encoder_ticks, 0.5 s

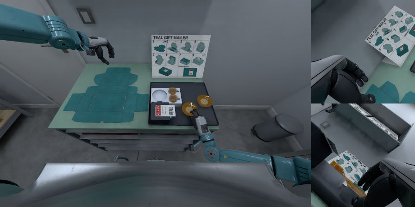R joints 18 51 -83 98 -87 -68 134, 402 -221 43, 82 14 -56, 55 10 83, 26, tips 15 26 124, 21 67 125, 4 68 125. L joints -49 141 33 96 75 -16 53, 598 239 290, 19 -7 -98, -92 33 -21, 30, tips 15 -24 124, 21 -69 126, 4 -69 126. Torso joints 401. Base. Head 0 56. Camera 110 0 605, 56 0 -83, 0 -100 0
2257,2629,1107,3168,1057,1276,3568,26,15,26,124,21,67,125,4,68,125,1490,3648,2421,3143,2899,1871,2648,30,15,-24,124,21,-69,126,4,-69,126,401,0,0,2048,2049,2687

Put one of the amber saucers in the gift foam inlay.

2257,2630,1107,3169,1058,1276,3567,12,15,33,124,21,60,125,4,59,125,1490,3648,2421,3143,2899,1871,2648,30,15,-25,125,21,-69,126,4,-69,126,401,0,0,2048,2050,2686
